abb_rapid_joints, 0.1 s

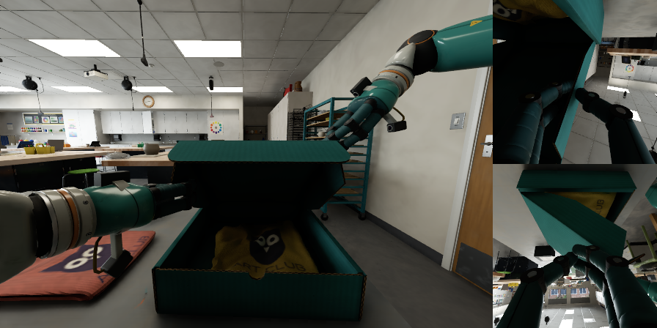R joints 83 77 -52 92 -52 73 33, 519 -188 232, 1 69 -73, -100 2 0, 0, tips 0 -5 145, 12 5 146, -12 4 147. L joints 49 62 -60 136 -31 -55 -1, 498 95 152, 90 -43 -8, 43 90 0, 0, tips 0 8 145, 12 -7 146, -12 -8 146. Torso joints 441. Base. Head -3 8. Camera 197 -5 240, 99 -5 -14, -5 -100 0
T_ROB_R: MoveAbsJ [83.5,77.1,-52.2,92.1,-51.8,72.7,33.0], vmax, fine, tool0;
T_ROB_R: g_MoveTo 0.0;
T_ROB_R: Set_thumb [0.0,-4.5,145.1];
T_ROB_R: Set_index [11.5,4.8,146.4];
T_ROB_R: Set_middle [-11.5,3.9,146.7];
T_ROB_L: MoveAbsJ [49.4,62.0,-60.5,135.6,-31.1,-54.8,-1.1], vmax, fine, tool0;
T_ROB_L: g_MoveTo 0.0;
T_ROB_L: Set_thumb [0.0,8.1,145.2];
T_ROB_L: Set_index [11.5,-6.9,146.0];
T_ROB_L: Set_middle [-11.5,-7.5,146.3];
Set_torso [441.0];
Set_base [0.0,0.0,0.0];
Set_head [-3.0,8.0];

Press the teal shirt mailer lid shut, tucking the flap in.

T_ROB_R: MoveAbsJ [90.0,69.3,-55.3,87.1,-57.1,77.5,35.2], vmax, fine, tool0;
T_ROB_R: Set_thumb [0.0,-2.2,143.9];
T_ROB_R: Set_index [11.5,3.0,145.5];
T_ROB_R: Set_middle [-11.5,1.7,145.9];
T_ROB_L: MoveAbsJ [49.6,62.1,-60.5,135.5,-30.8,-54.6,-1.1], vmax, fine, tool0;
T_ROB_L: Set_thumb [0.0,-1.1,141.7];
T_ROB_L: Set_index [11.5,5.0,139.3];
T_ROB_L: Set_middle [-11.5,2.5,141.7];
Set_base [-0.1,0.0,0.0];
